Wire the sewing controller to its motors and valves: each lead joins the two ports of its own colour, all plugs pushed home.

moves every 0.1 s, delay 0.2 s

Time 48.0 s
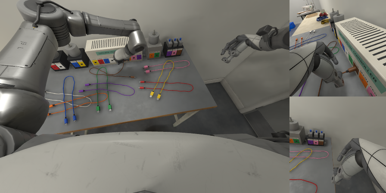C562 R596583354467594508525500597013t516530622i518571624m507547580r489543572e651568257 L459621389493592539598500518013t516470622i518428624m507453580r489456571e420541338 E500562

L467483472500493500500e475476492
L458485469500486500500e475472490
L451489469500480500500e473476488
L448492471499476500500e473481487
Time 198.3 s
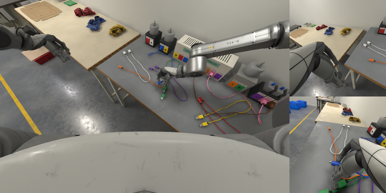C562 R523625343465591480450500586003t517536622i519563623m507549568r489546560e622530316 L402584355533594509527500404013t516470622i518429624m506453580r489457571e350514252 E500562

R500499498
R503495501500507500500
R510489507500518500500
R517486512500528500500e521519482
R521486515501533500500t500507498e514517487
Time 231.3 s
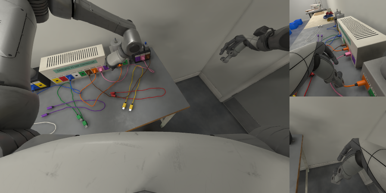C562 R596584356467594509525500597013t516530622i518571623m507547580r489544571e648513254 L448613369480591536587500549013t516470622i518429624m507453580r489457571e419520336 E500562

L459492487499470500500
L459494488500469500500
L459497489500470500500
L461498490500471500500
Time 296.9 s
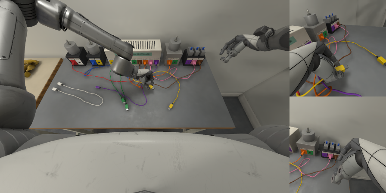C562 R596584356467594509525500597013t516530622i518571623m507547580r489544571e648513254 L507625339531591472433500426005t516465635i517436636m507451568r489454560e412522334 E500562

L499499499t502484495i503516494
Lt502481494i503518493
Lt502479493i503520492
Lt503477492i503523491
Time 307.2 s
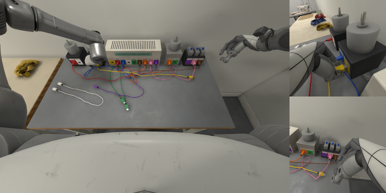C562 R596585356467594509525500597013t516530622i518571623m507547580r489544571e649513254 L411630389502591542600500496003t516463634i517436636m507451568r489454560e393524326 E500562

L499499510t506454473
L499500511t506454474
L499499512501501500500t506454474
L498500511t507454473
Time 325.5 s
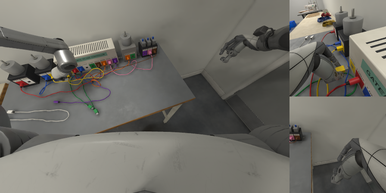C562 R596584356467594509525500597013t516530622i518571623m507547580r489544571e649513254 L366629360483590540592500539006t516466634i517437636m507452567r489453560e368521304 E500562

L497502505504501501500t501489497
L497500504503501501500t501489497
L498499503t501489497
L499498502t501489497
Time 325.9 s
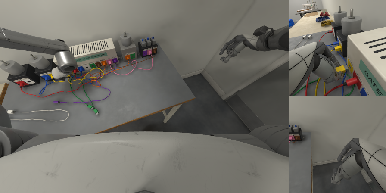C562 R596584356467594509525500597013t516530622i518571623m507547580r489544571e649513254 L365630362483588543593500538006t516467634i517437636m507452567r489453560e368522304 E500562

L500498502t500489497
L500499501t500489497
L499501500t500489497
L498502500t500489497
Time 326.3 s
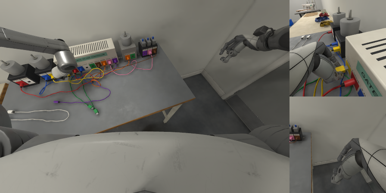C562 R596584356467594509525500597013t516530622i518571623m507547580r489544571e649513254 L365629364482588544593500538006t516467634i517437636m507452567r489453560e368522304 E500562

L498503499t500489497
L498501499t500489497
L499500500t500488497
L500498501t500488497
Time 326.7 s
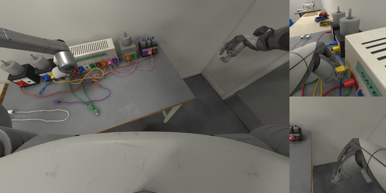C562 R596584356467594509525500597013t516530622i518571623m507547580r489544571e649513254 L364630364482588544593500537006t516467634i517438636m507452567r489453560e368523304 E500562

L500498501t500486496i502513496r500500501
Lt501483495i503516494
Lt501481494i503518493
Lt501479493i504520492
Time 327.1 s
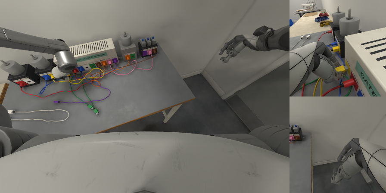C562 R596584356467594509525500597013t516530622i518571623m507547580r489544571e649513254 L364630364482588544593500537006t516467634i517438636m507452567r489453560e368523305 E500562

Lt501477492i504522491
L499500501t501476492i504523490
L499500503t501477492
Lt501477492
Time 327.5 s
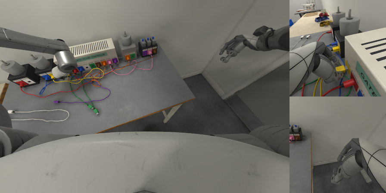C562 R596584356467594509525500597013t516530622i518571623m507547580r489544571e649513254 L364630364482588544593500538005t516466634i520438636m507452567r489453560e368523305 E500562

L499499502t502477492
Lt502477492
Lt502477492
Lt502477492
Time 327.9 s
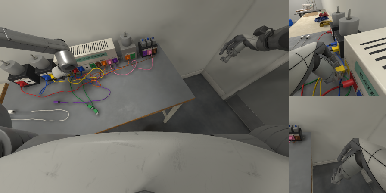C562 R596584356467594509525500597013t516530622i518571623m507547580r489544571e649513254 L364630365482588544593500537005t516466634i517438636m507452567r489453560e368523305 E500562

Lt504465485i507534482m500500501
Lt505455476i509543472
L499499503t506454475i510544471
L498499505t506454475
L497499507t506455476i510545471
L497499507t505456476i510546470m500500499
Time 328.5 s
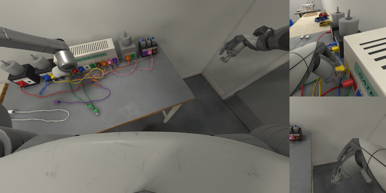C562 R596584356467594509525500597013t516530622i518571623m507547580r489544571e649513254 L364630365482588544593500537004t516464634i517437636m507452568r489453560e368523305 E500562

L496499509t505456476
L495499510t505456476
L495500510t506456476i510546471
L496501507t506456476
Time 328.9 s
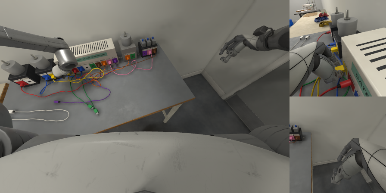C562 R596584356467594509525499597013t516530622i518571623m507547580r489544571e648513255 L363630367482588543593500537004t516464633i517437636m507451568r489453560e368523306 E500562

L495502506t506456476
L495504506t506456476
L496503504t506456476
L497501502t506456476
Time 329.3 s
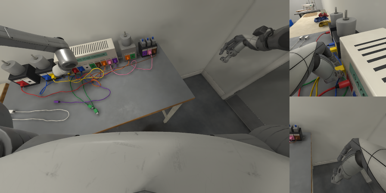C562 R596584356467594509525500597013t516530622i518571623m507547580r489544571e648513255 L363630368482588543593500537004t516464633i517437636m507451567r489453561e368524307 E500562

L498500500t506456476
L499499499t506456476
Lt506456476
Lt506456476
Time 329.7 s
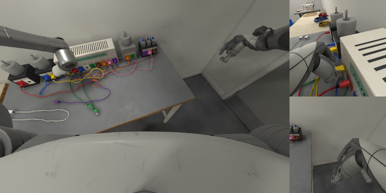C562 R596585356467594509525500597013t516530622i518571623m507547580r489544571e648513255 L363630367482588544593500537003t516464633i517437636m507451567r489453561e369523306 E500562

Lt506456476
Lt506456476
Lt506456476
Lt503476491i505526489
Lt500499500i500501500
Lt500501500i500499500
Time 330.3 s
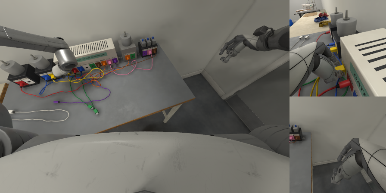C562 R596584356467594509525500597013t516530622i518571623m507547580r489544571e649513254 L364630367482588544593500538004t516464634i517437636m507452567r489453560e369523305 E500562

Li500499500
Lt500500499i500499499
hold
Lt500503499i500495499m500500501
Lt499505500i499493500m500500502r500502505
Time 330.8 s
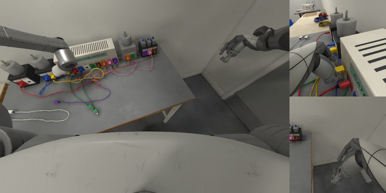C562 R596584356467594509525500597013t516530622i518571623m507547580r489544571e649513254 L363630367482588544593500537008t516467634i517435636m507452567r489453561e369523305 E500562

Li499495500m500501508r500503507
Lt500501501m500501505r500503507
Lm500501508r500501506
Li500501500m500500506
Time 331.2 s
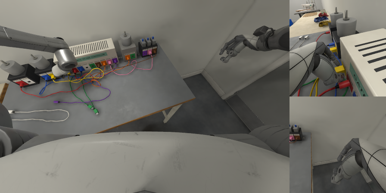C562 R596584356467594509525500597013t516530622i518571623m507547580r489544571e649513254 L363630367482588544593500537015t515471633i516428635m507452570r489456565e369523305 E500562

Lr500500503
hold
L501498497m500500502
L501496496
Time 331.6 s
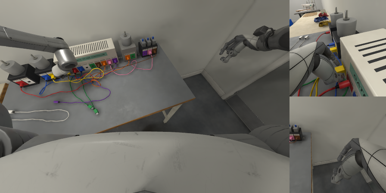C562 R596584356467594509525500597013t516530622i518571623m507547580r489544571e649513254 L363630367482588544593500537014t515470634i516428635m507453578r489457571e369523305 E500562

L502493493
L504489488
L507485483e497487492
L508482479
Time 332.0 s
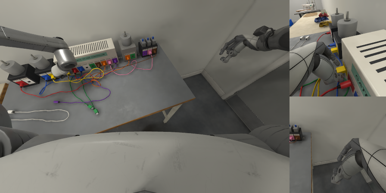C562 R596584356467594509525500597013t516530622i518571623m507547580r489544571e649513254 L364628365482588544593500537013t515470634i516428635m507453580r489457571e368522304 E500562

L508482480
L506485482
L504489488
hold
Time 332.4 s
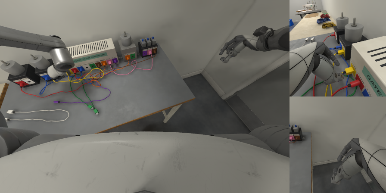C562 R596584356467594509525500597013t516530622i518571623m507547580r489544571e649513254 L367622358482588544593500537013t515470634i516428635m507453580r489457571e366517299 E500562

hold
hold
hold
R484504503 L508486492t500499500i500501500
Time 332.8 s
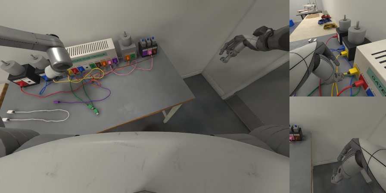C562 R596584356467594509525500597013t516530622i518571623m507547580r489544571e649513254 L368619355482588544593500537013t515470634i516428635m507453580r489457571e365515297 E500562

R466509507 L517473485500502500500t501494499i501506499m500500499r500500499
R451513511500504500500 L522467485499512500500t500499500i500501500m499500500r500499500
R443516512500508500500 L523468490497523500500t501494499i501506499m500500499r500500499e485490468
R437517514501511501500 L522470494497531500500t499502501i499498501m500500501r500500501e482492460
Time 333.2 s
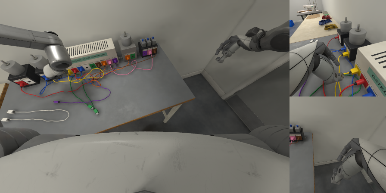C562 R589586358467594509525500597013t516530622i518571623m507547580r489544571e647511261 L372614353483588544593500536011t515469634i516430635m507453580r489457571e364512294 E500562

R435517514501512501500 L520474497497534500500
R434517515501513501500e452499582 L519477500497535500500
R435518515501513501500e443504580 L518479502497535500500i500499500
R435518515501514501500e437510574 L517481504498535500500
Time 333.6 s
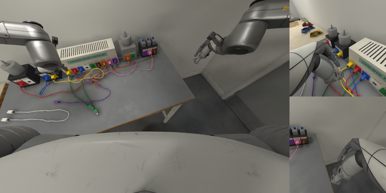C562 R565594364467593514538500592013t516530622i518571623m507547580r489544571e636507289 L382602350501590544600501497009t516467634i516431636m507453580r489457571e358508279 E500562

R436519514501514501500e432517567 L516482504498535500500
R436519514501514501500e430520558 L516483504498535501500
R436520514501514501500e426524550 L516484504498536501500
R437521514501513501500e426527540 L517485505498535501500
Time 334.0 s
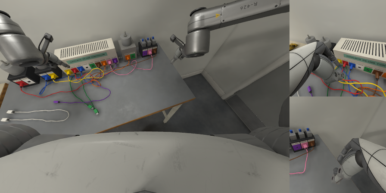C562 R538602370469593521555500583013t516530622i518571623m507547580r489544571e611511319 L390594351520592534586500449011t515469635i516430636m507453581r489457572e353509261 E500562

R439522513501513501500 L516484505499534501500
R443522512502512501500 L516484505500532501500
R448520512502510501500 L514485504500529501500
R456519510501508501500 L509490502500518501500
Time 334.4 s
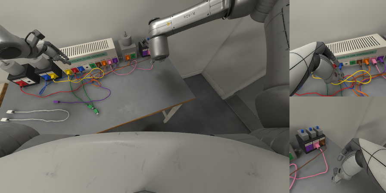C562 R512610377472592527571500571013t516530622i518571623m507547580r489544571e581521337 L398588353530594518551500414011t515469635i517430636m507453581r489457572e351512252 E500562

R464517508501506501500
R473514506
R480512504
R490507502
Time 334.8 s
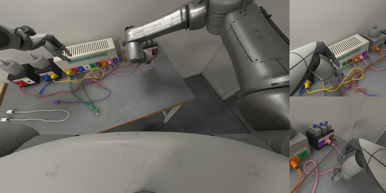C562 R492619381476592532579500561013t516530622i518571623m507547580r489544571e559532341 L402584354532594509526500403011t515469635i517430636m507453581r489457572e351512251 E500562

hold
hold
hold
hold
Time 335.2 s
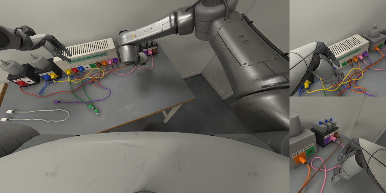C562 R487622383476591532580500561013t516530622i518571623m507547580r489544571e553536341 L402584354532594509526500404011t515469635i517430636m507453581r489457572e351512251 E500562

hold
R502498499
R503498499 L502498499
hold
hold
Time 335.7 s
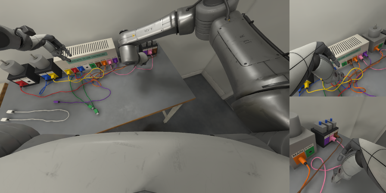C562 R487622383475591532579500561013t516530622i518571623m507547580r489544571e553536341 L401584354533594509526500404011t515469635i517430636m507453581r489457572e351512251 E500562

hold
L501499498
B500500505
B500500514
B500500525
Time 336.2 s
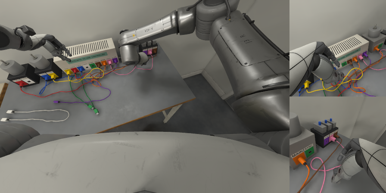C562 R487622383475591532579500561013t516530622i518571623m507547580r489544571e553535341 L402584353533594509526500404011t515469635i517430636m507453581r489457572e351512251 E500562

R500499499 B500500535
B500500546
B500500555
B500500563
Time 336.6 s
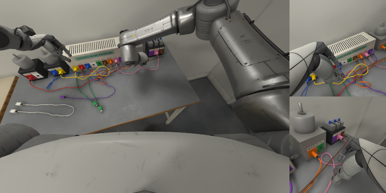C562 R487622383475591532579500561013t516530622i518571623m507547580r489544571e555535340 L401584353532594509526500404011t515469635i517430636m507453581r489457572e351512253 E500562

B500500570
B500499576
B499499579
B499500582
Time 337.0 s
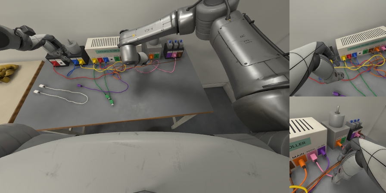C562 R487622383475591532579500561013t516530622i518571623m507547580r489544571e556535340 L402584353533594509526500404011t515469635i517430636m507453581r489457572e352512255 E500562

B500500583
B500500582
B500500580
B500500575
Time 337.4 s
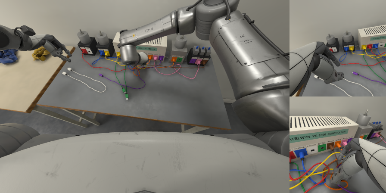C562 R487622383475591532579500561013t516530622i518571623m507547580r489544571e557535340 L402584353533594509526500404011t515469635i517430636m507453581r489457572e352512256 E500562

B500499571
B500499564
B500500556
B500500547
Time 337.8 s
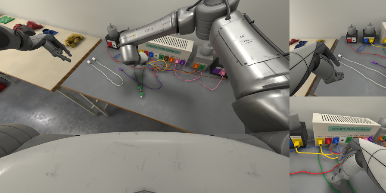C562 R487622383475591532579500561013t516530622i518571623m507547580r489544571e556535340 L402584353533594509526500404011t515469635i517430636m507453581r489457572e352512255 E500562

B499500538
B500500527
B500500515
hold
